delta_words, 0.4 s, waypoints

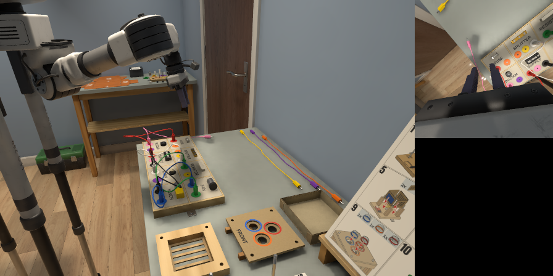R -96 310 991, 22 98 -4, -16 -1 -99, 27. Base. Camera 1285, -1 43 90, 100 3 0

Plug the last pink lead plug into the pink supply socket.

R right 55 down 64 away 36 tipnear 5 cw 5 tipright 26
